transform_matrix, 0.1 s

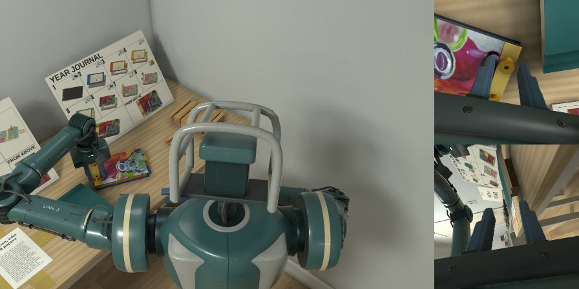R 294 166 64, 0 99 -17, 6 -17 -98, 34. L 402 403 43, 0 0 -100, -43 90 0, 31. Base. Camera -556 30 1071, 73 -1 -68, -1 -100 0
right matrix: 0.998 0.060 -0.005 0.294 0.015 -0.169 0.985 0.166 0.058 -0.984 -0.170 0.064; gripper: 0.034
left matrix: -0.902 -0.431 0.002 0.402 -0.431 0.902 -0.003 0.403 0.000 -0.004 -1.000 0.043; gripper: 0.031
base: 0.000 0.000 0.000

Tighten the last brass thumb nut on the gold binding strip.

left matrix: -0.606 -0.795 0.003 0.402 -0.795 0.606 -0.003 0.402 0.000 -0.004 -1.000 0.044
